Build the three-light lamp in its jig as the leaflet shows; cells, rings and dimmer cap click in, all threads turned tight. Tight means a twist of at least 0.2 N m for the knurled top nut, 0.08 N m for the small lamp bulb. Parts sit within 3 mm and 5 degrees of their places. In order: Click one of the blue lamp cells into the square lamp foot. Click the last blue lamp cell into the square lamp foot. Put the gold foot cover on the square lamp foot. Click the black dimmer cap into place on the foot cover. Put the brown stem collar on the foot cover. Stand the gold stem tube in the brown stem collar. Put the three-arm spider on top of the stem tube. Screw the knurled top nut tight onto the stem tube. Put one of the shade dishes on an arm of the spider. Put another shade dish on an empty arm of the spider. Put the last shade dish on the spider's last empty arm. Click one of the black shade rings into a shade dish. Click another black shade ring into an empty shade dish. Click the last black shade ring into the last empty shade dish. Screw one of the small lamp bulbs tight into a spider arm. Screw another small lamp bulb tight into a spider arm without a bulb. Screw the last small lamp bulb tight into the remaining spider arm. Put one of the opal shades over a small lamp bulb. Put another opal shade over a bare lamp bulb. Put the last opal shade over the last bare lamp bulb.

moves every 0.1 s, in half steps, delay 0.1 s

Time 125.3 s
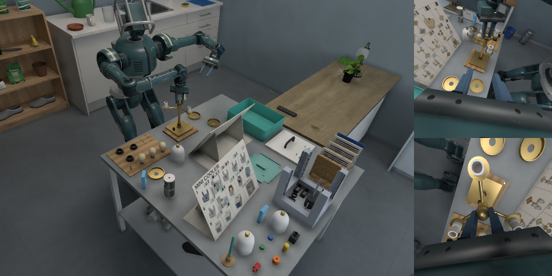C539 R478744626501600500598499482025e415700587 L512724684458557429414500551044e498701787

R498500500500504500500
hold
hold
R498500500500498502510
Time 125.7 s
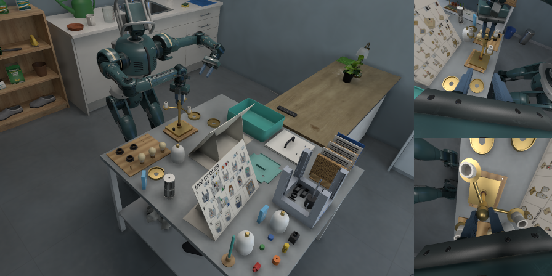C539 R478744626501600500596499472025e415700587 L512724684458557429414500551044e498701787

R498500500500498502508
R500500500500500500500
hold
R500500500500492500500
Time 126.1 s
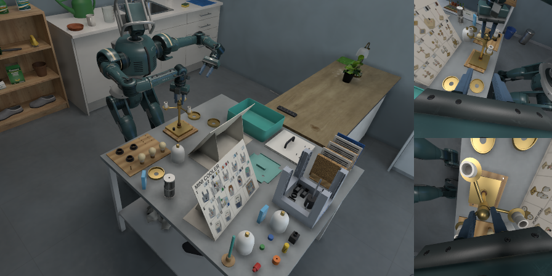C539 R478744626500600500596500472033e415700587 L512724684458557429414500551044e498701787

R500500500500452500500e500494500 Le500502500
R500500502502408500500
R500500502502390500500
R500500500502388500500
